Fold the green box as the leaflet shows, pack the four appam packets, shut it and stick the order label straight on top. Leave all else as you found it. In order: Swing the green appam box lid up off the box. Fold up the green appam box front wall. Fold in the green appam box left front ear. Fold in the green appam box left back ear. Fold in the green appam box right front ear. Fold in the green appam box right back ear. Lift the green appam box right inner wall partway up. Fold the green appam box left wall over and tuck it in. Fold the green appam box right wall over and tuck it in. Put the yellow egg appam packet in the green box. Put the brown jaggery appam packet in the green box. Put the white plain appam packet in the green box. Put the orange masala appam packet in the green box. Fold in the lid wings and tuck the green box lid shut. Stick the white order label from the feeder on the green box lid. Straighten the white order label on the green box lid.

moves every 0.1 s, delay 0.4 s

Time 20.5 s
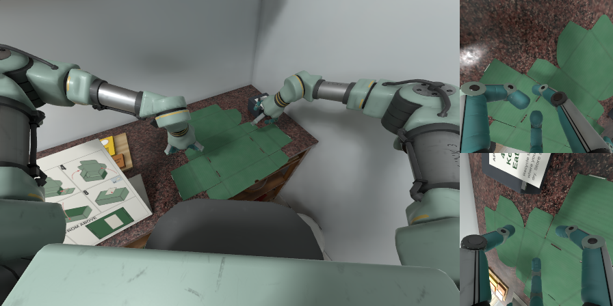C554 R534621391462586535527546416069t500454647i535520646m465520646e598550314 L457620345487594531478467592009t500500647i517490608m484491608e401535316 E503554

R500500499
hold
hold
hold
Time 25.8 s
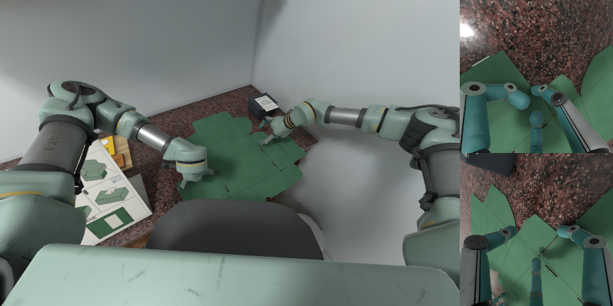C554 R544635376460585535538550423075t500455647i539526646m461522647e610559306 L465639327481593533455462581010t500498646i517490608m484491608e414555324 E503554

R544503476475546491500 L502439563t500501500
R545504475474547490500 L502442566
R545504475474547490500e490489508 L501448569e507480499
R539506479477541491500 L500457574e518482503
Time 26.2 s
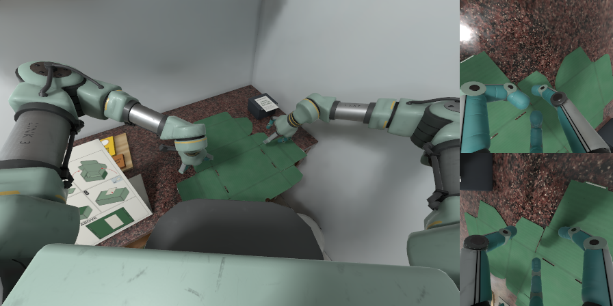C554 R551633372472591531517536408075t500455647i539526647m461522647e612553305 L465625338481593533455462581010t500499646i517490608m484491608e412544323 E503554

R526511486485527494500 L497468579e525490507
R513513492493514498500 L495476582
R505513495501505501500 L494481584
R502509496507501504500 L494486581
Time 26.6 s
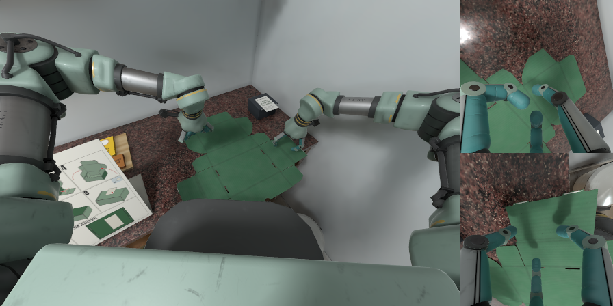C554 R566635364493599513471510405074t500455647i539523647m461522647e611549306 L466607359481593532455462581009t500500646i517490608m484491608e412533321 E503554

R501504495511500506500 L495492574
R501501495514500507500 L495499563
R502500495516500509500 L497502543
R502500495517500510500m500500499
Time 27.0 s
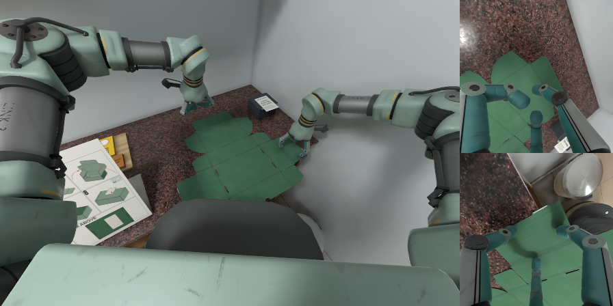C554 R573638360499600501449500414074t500455647i539523647m461522647e610549306 L465598384481593532454463581009t500500646i517490608m484491608e420530324 E503554

R502500495518500510500m501500499
R501500494518500510500
R501500494518499510500i500500502
R501500495517499510500
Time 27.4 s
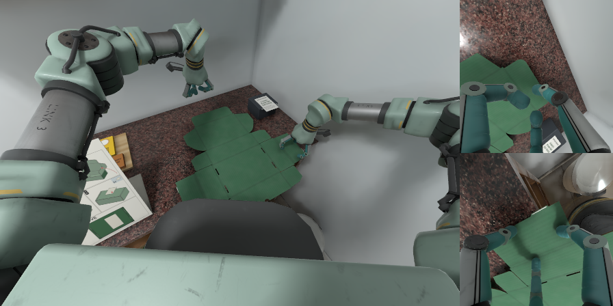C554 R573638360492599513449508415074t500455647i539522646m461522647e617551301 L464597406482593532454463581009t500500646i517490608m484491608e435535328 E503554

R501501496513499508500
hold
hold
Rm500500501
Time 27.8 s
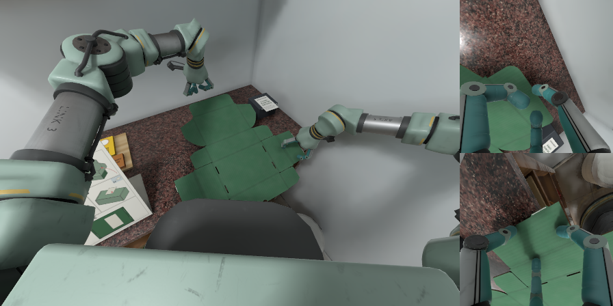C554 R574637359483594531447517417074t500455647i539522646m461522646e626554292 L463597408481593533455462581009t500500646i517490608m484491608e437536329 E503554

Rt500499500
hold
Ri502501502
hold
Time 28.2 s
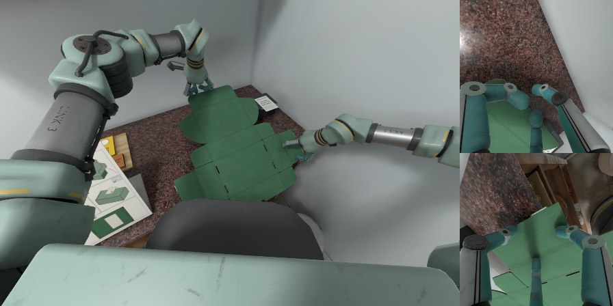C554 R574637358477589540446522419073t500455647i538522646m461522646e630556286 L463597409481593533455462581009t500500646i517490608m484491608e437537329 E503554

L498499499
L497499499
hold
Rm499501500
Ri503502501
